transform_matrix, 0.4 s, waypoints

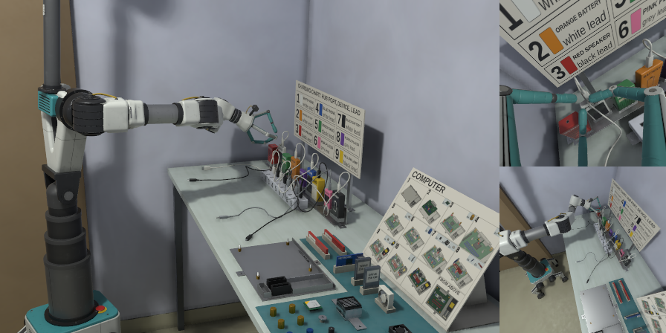R 910 -94 148, 80 -37 -47, -58 -29 -76, 23, tips 0 -18 167, 16 9 168, -15 9 168. Base. Camera -624 -1906 796, 58 76 -31, 80 -60 1
matrix: -0.142 -0.581 0.801 0.910 -0.884 -0.289 -0.367 -0.094 0.445 -0.761 -0.473 0.148; gripper: 0.023; thumb: 0.000 -0.018 0.167; index: 0.016 0.009 0.168; middle: -0.015 0.009 0.168
base: 0.000 0.000 0.000

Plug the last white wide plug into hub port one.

matrix: -0.104 -0.658 0.746 0.872 -0.905 -0.249 -0.346 -0.061 0.413 -0.711 -0.569 0.175; gripper: 0.024; thumb: 0.000 -0.018 0.168; index: 0.016 0.010 0.168; middle: -0.016 0.009 0.168
